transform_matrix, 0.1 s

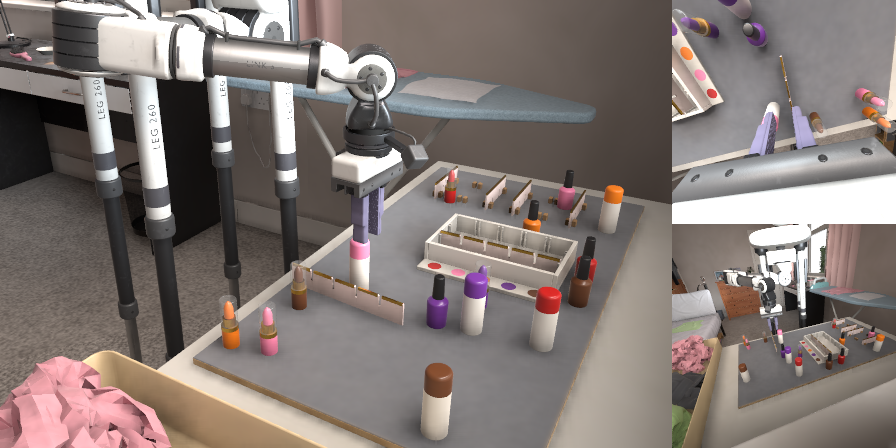R 630 -73 142, 0 1 -100, 24 -97 0, 24. Base. Camera 1224 -638 540, -69 59 -43, 65 76 0
matrix: 0.972 0.237 0.002 0.630 0.237 -0.972 0.006 -0.073 0.003 -0.005 -1.000 0.142; gripper: 0.024
base: 0.000 0.000 0.000

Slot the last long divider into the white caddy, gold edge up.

matrix: 0.972 0.236 0.001 0.629 0.236 -0.972 0.002 -0.083 0.001 -0.002 -1.000 0.124
